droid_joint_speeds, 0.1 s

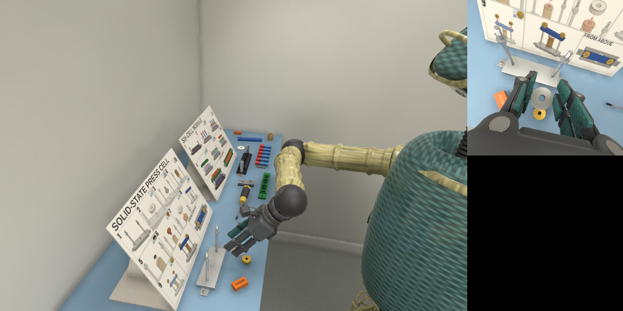R joints 77 1 96 124 43 100 84, 487 295 88, 54 31 -78, 49 -87 0, 41. Torso joints 620. Base. Camera 83 816 737, 56 -68 -47, -76 -64 3

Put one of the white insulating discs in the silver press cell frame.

[-0.05, -0.24, -0.12, -0.31, -0.19, -0.08, 0.11, 0.69, 0.001, 0.000, 0.000, 0.00]
